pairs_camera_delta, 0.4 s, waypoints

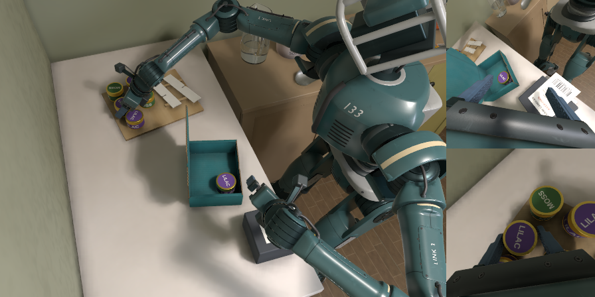R -337 -142 1244, -59 38 71, 22 -77 60, 68. L 110 118 896, -3 -15 99, 71 70 13, 110. Base. Camera 961, 4 -59 -80

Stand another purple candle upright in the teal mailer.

R: grip=-22 | L: position x=+0 y=+0 z=+0
